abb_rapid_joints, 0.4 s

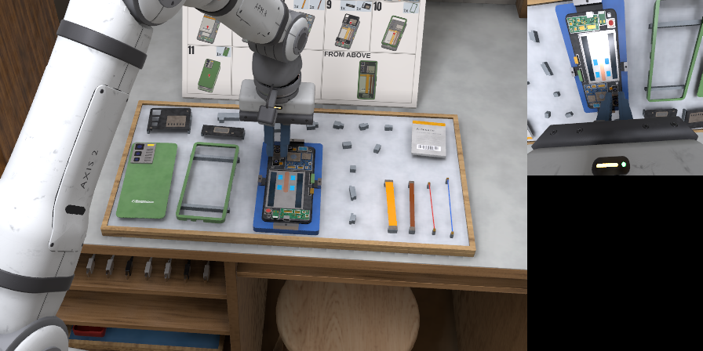R joints 19 40 98 0 42 -25, 592 -185 52, 0 0 -100, -10 99 0, 11. Torso joints 535. Base. Camera -281 -346 912, 68 14 -72, 19 -98 -1
MoveAbsJ [19.2,40.3,97.8,0.3,41.7,-25.4], vmax, fine, tool0;
g_MoveTo 10.7;
Set_torso [535.0];
Set_base [0.0,0.0,0.0];

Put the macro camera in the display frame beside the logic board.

MoveAbsJ [19.3,40.4,98.1,0.5,41.3,-26.1], vmax, fine, tool0;
g_MoveTo 0.0;
